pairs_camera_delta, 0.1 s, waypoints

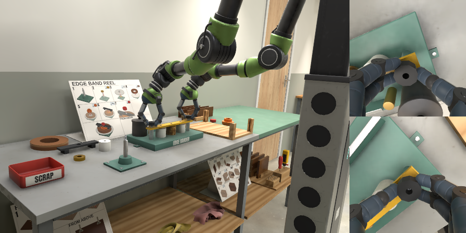R 68 -2 1436, -4 98 20, 99 0 17, 20, tips 0 -19 144, 12 19 146, -12 18 145. L -103 27 1243, -5 98 20, -93 3 -37, 20, tips 0 18 144, 12 -18 145, -12 -20 146. Base. Camera 380, 5 -98 -19

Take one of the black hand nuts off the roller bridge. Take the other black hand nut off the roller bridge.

R: position x=+0 y=-2 z=-2 rotation rx=+1.4 ry=-38.5 rz=-7.2 grip=-15 thumb thumb_x=+0 thumb_y=+28 thumb_z=-15 index index_x=+0 index_y=-25 index_z=-11 middle middle_x=+0 middle_y=-23 middle_z=-10 | L: position x=+2 y=-2 z=+0 rotation rx=+1.7 ry=-36.0 rz=-7.0 grip=-14 thumb thumb_x=+0 thumb_y=-29 thumb_z=-16 index index_x=+0 index_y=+22 index_z=-9 middle middle_x=+0 middle_y=+26 middle_z=-11 | base forward=+0 left=+0 turn_left=+0.0
